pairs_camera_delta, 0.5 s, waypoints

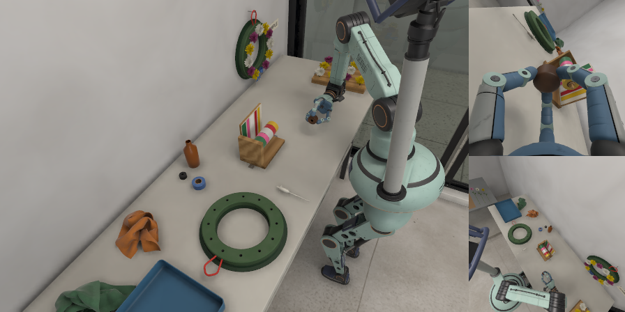R 353 -168 1358, -56 66 -50, -80 -59 10, 32, tips 0 -24 145, 21 12 145, -21 12 145. Base. Camera 1805, -9 -71 -69

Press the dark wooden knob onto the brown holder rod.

position x=-75 y=-58 z=+50 rotation rx=-0.1 ry=+0.2 rz=-0.1 grip=-15 thumb thumb_x=+0 thumb_y=+33 thumb_z=-20 index index_x=-35 index_y=-24 index_z=-28 middle middle_x=+37 middle_y=-25 middle_z=-31 | base forward=+0 left=+0 turn_left=+0.0
